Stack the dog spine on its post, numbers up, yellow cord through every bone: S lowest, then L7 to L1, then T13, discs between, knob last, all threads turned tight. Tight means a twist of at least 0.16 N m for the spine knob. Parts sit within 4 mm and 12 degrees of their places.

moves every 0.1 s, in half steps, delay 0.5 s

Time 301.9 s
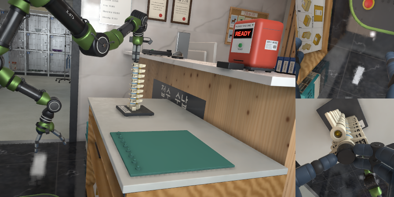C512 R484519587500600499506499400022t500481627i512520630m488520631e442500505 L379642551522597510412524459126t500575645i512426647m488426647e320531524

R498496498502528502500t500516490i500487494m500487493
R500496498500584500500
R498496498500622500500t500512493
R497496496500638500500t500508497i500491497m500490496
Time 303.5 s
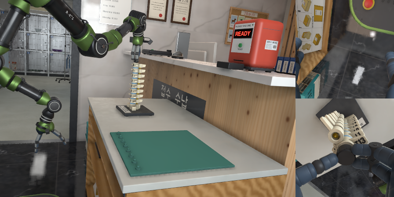C512 R485519587500600500485500401018t500482628i512518630m488517631e440502504 L379642551522597510412524459126t500575645i512426647m488426647e320531524

R495498497500496500500t500505498i500495498m500495498
R493498497500486500500t500501500i500499500m500499500
R493498497500448500500t500499500i500501500m500501500
R493498497500408500500t500497500i500503500m500503500
R495498497500376500500
R498498498502362500500
R502498500502358502500
R500496500502364502500t500503501i500495500m500497500
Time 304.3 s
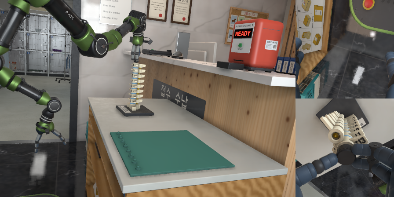C512 R485519587500600500485500401018t500482628i512518630m488517631e441502504 L379642551522597510412524458126t500575645i512426647m488426647e320531524

R498496498502404502500t500501500i500498499m500498499
R496496499502456502500t500507497i500494497m500494497
R498496498502528502500t500512493i500491495m500489495
R500496498500584500500t500511493i500490495m500489494
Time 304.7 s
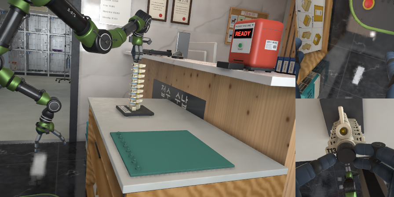C512 R484519587500600499533499405024t500479628i512521631m488519631e445496506 L379642551522597510412524458126t500575645i512426647m488426647e320531524

R498496498500622500500
R497496496500638500500t500509495i500490496m500489495
R495496497502644500500t500507497i500492497m500491496
R495496497504636499500t500506498i500494498m500493497
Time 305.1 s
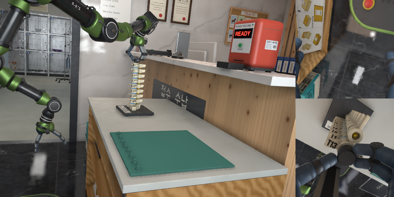C512 R484519587500600500585500448021t500481628i512520631m488519631e450484510 L379642551522597510412524459126t500575645i512426647m488426647e320531524

R496496499504596499500t500502499i500498499m500498499
R495496497504544499500t500500499i500501500m500502500
R493496497502474500500t500498499i500503500m500503500
R495498497500418500500t500499499m500503500
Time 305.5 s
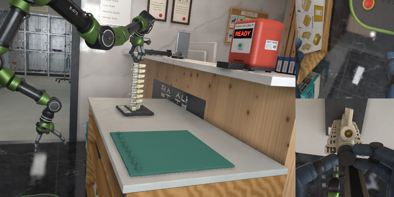C512 R484519587501600499555499417018t500483627i512519630m488518630e446494506 L379642551522597510412524458126t500575645i512426647m488426647e320531524

R497498496500380498500
R500498498502362500500
R502496498502358502500
R500496500502364502500t500501503i500496500m500496500
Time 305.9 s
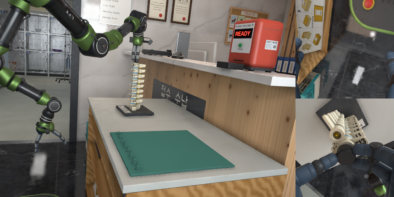C512 R484519587500600500490500400020t500482628i512519631m488517631e441501504 L379642551522597510412524459126t500575645i512426647m488426647e320531524

R498496498502404502500t500501501i500497499m500497499
R496496499502458502500t500508496i500492496m500492496
R498496498502528502500t500514491i500488494m500488494
R498498498500584500500m500487493
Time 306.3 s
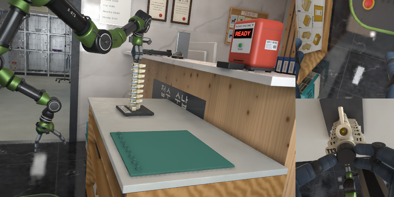C512 R484519587501600499542499409023t500480627i512522631m488520631e445496506 L379642551522597510412524459126t500575645i512426647m488426647e320531524

R498496498500622500500t500512493i500488495m500486493
R498496498500638500500t500511495i500490496m500488494
R495496497502644500500
R495496497504638499500t500508496i500492497m500491496
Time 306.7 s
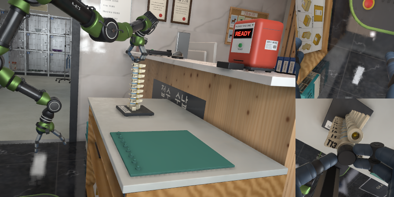C512 R484519587501600500584499446021t500481629i512520631m488519631e450484510 L379642551522597510412524459126t500575645i512426647m488426647e320531524

R493496497504598499500t500503498i500497499m500497499
R493496497504544499500t500500499i500501500m500501500
R493496497502474500500t500498500i500503500m500503500
R495498497502418500500t500499499
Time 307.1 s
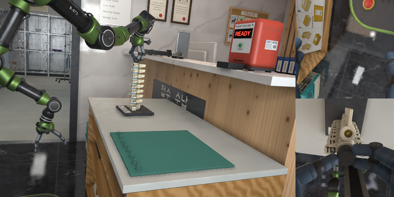C512 R484519587501600499555499417018t500483627i512518630m488518630e446494506 L379642551522597510412524458126t500575645i512426647m488426647e320531524

R498498498502380500500
R500498498502364500500
R502496500502358500500
R500496500502364502500t500501503m500496500
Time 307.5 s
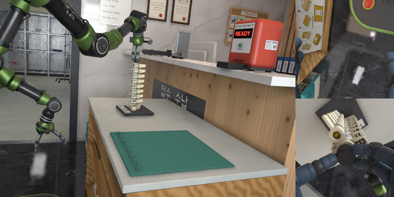C512 R484519587499600499490499400019t500481628i512518630m488517631e441501505 L379642551522597510412524459126t500575645i512426647m488426647e320531524

R498496500502404502500t500502503
R498496498502458502500
R498496498502528502500t500504497i500495498m500496497
R500498498500584500500t500509493i500490496m500491495
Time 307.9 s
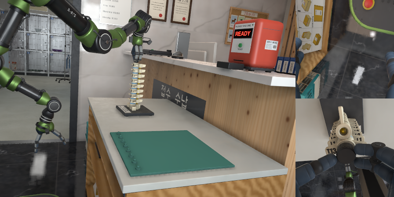C512 R484519587500600499533499406023t500480627i512521630m488520631e445496506 L379642551522597510412524459126t500575645i512426647m488426647e320531524

R500498498500622500500t500511492i500489496m500490494
R498496498502638500500t500506496i500495498m500494497
R495496497502642500500t500507497i500493498m500492497
R495496497504636499500t500509496i500492497m500491496
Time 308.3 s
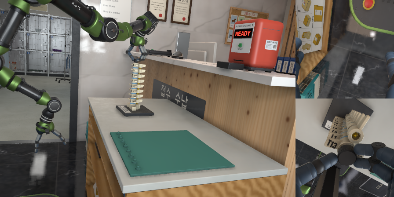C512 R484519587501600500584499446022t500481629i512521630m488519631e450484510 L379642551522597510412524459126t500575645i512426647m488426647e320531524

R495496497504600499500t500510495i500491497m500490496
hold
Ri500492497m500492496
Rt500509495i500493497
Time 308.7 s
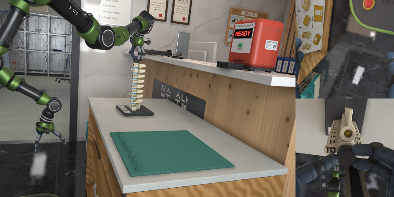C512 R484519587500600499555499416018t500483627i512519629m488518630e446495506 L379642551522597510412524458126t500575645i512426647m488426647e320531524

Rt500508496m500493497
hold
R497498496500500500500
hold
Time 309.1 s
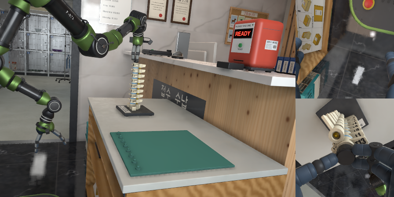C512 R484519587500600500487500401018t500482628i512518630m488516630e441502504 L379642551522597510412524459126t500575645i512426647m488426647e320531524

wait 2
R495498497500494500500t500505498i500496498m500496498
R493496497500484500500t500501500i500499500m500499500
R493496497500448500500t500499500i500501500m500501500
R495498497500408498500t500497500i500503500m500503500
R495498497500376498500
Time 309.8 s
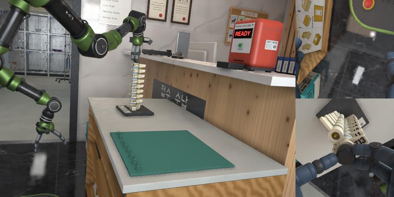C512 R484519587500600500484500401018t500482628i512518630m488516631e440502504 L379642551522597510412524458126t500575645i512426647m488426647e320531524

R498498498502362500500
R500496500502356502500
R500496500503364504500t500503501m500497500
R498496498503404504500t500502500i500499500m500498499
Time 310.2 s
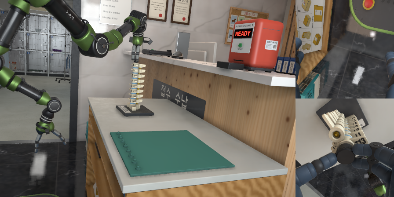C512 R484519587500600500498500400020t500481629i512519630m488517631e441501504 L379642551522597510412524459126t500575645i512426647m488426647e320531524

R498496498502458502500t500507496i500494498m500494497
R498496498500528500500t500512492i500490496m500489495
R500498498500584500500t500514490i500488494m500487493
R498498498500622500500t500511494i500490495m500488494
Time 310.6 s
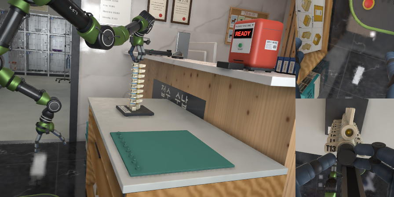C512 R484519587501600499567499425024t500479629i512521630m488519631e447493507 L379642551522597510412524458126t500575645i512426647m488426647e320531524

R498496498502638500500t500510496i500490496
R498496498502642500500t500507498i500492497m500491496
R498496498502636500500t500506498i500493498m500493497
R495496497504596499500t500502498i500498499m500498499
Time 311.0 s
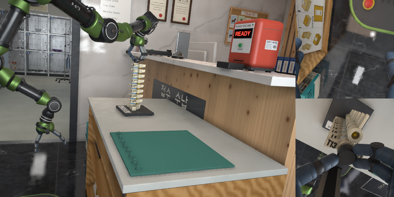C512 R484519587500600500580500440018t500483627i512519630m488518630e450485509 L379642551522597510412524459126t500575645i512426647m488426647e320531524

R495498497504544499500t500500499i500501500m500501500
R495498497502474500500t500499499i500502500m500503500
R497498496500418500500
R497498496500380498500
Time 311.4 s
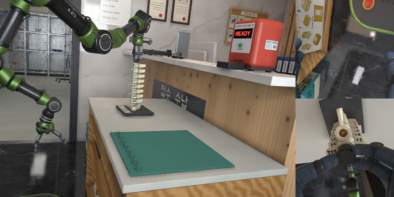C512 R484519587500600499528499404018t500483627i512519630m488517630e444497505 L379642551522597510412524458126t500575645i512426647m488426647e320531524

R500498498500362500500i500501499
R500498498502358500500
R500496498502364502500t500497503i500496500m500497500
R498496498503404504500
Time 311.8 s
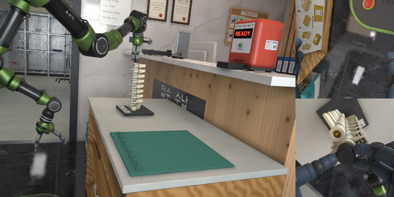C512 R484519587500600500499500400021t500481627i512521630m488518631e441501504 L379642551522597510412524459126t500575645i512426647m488426647e320531524

R498496498503456504500m500499500
R498496498502528502500t500502499i500499499m500497498
R498498498500584500500t500510495i500494497m500492496
R498498498500622500500t500516490i500489494m500488493
